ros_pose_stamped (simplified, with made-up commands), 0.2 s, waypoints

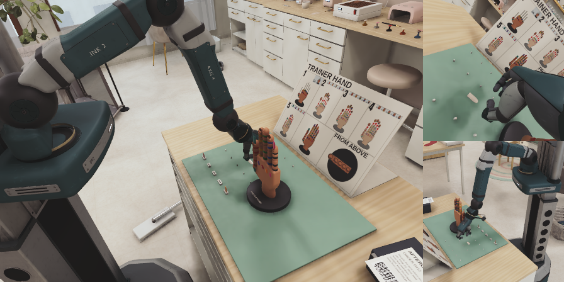R 548 257 44, -1 0 -100, 90 44 0, 13, tips 17 27 106, 18 66 108, 7 43 74. Base. Camera 465 -512 685, -7 81 -58, 99 0 -12
pose: {position: {x: 0.5478, y: 0.2575, z: 0.0438}, orientation: {x: -0.530, y: -0.848, z: 0.001, w: 0.002}}
gripper: {position: 0.0126}
thumb: {thumb_x: 0.0173, thumb_y: 0.0271, thumb_z: 0.1062}
index: {index_x: 0.0177, index_y: 0.0660, index_z: 0.1077}
middle: {middle_x: 0.0066, middle_y: 0.0433, middle_z: 0.0742}
base: {forward: 0.0000, left: 0.0000, turn_left: 0.000}

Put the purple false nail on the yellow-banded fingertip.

pose: {position: {x: 0.5341, y: 0.2670, z: 0.0259}, orientation: {x: -0.519, y: -0.855, z: 0.000, w: 0.000}}
gripper: {position: 0.0110}
thumb: {thumb_x: 0.0176, thumb_y: 0.0282, thumb_z: 0.1062}
index: {index_x: 0.0179, index_y: 0.0651, index_z: 0.1076}
middle: {middle_x: 0.0066, middle_y: 0.0433, middle_z: 0.0743}
base: {forward: 0.0002, left: 0.0000, turn_left: 0.000}
